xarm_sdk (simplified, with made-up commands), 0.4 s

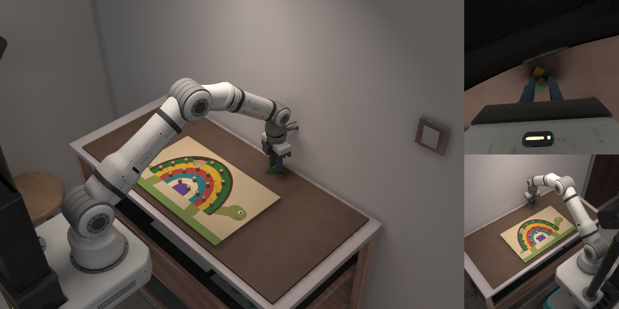R 720 -75 834, 0 0 -100, -24 -97 0, 26. Base. Camera -346 -1012 2068, 52 57 -64, 72 -70 -3
arm.set_servo_cartesian([720.5, -75.0, 834.1, 179.9, -0.1, -14.0])
arm.set_gripper_position(203)
base.move(0.0, 0.0, 0.0)

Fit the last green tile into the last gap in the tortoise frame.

arm.set_servo_cartesian([721.0, -75.0, 833.5, 179.9, -0.2, -14.1])
arm.set_gripper_position(3)
base.move(0.1, 0.0, 0.0)
